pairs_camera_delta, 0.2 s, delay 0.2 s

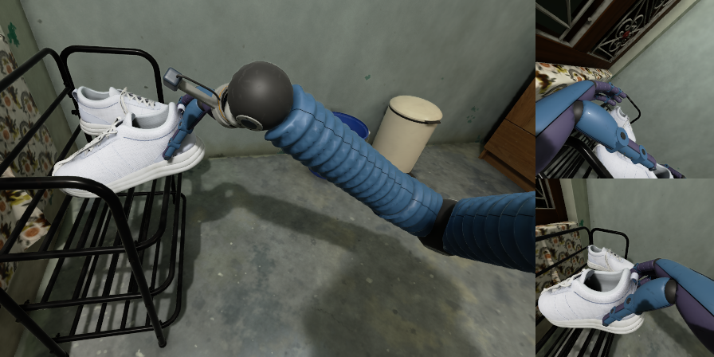R -178 -77 527, -71 52 48, -9 -74 66, 67, tips 14 3 146, 23 85 143, 6 85 143, -11 82 138. L -402 -85 304, 59 -53 61, 81 43 -41, 116, tips 15 27 139, 23 -111 142, 6 -111 142, -11 -111 137. Camera 905, 11 -76 -65

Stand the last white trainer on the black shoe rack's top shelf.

R: position x=-40 y=+48 z=+20 rotation rx=-1.1 ry=-6.2 rz=+7.1 grip=-15 thumb thumb_x=+2 thumb_y=+25 thumb_z=+1 index index_x=-1 index_y=-21 index_z=-4 middle middle_x=+0 middle_y=-8 middle_z=-1 ring ring_x=+0 ring_y=-2 ring_z=+0 | L: position x=+0 y=+0 z=+0 rotation rx=+0.1 ry=+0.0 rz=+0.0
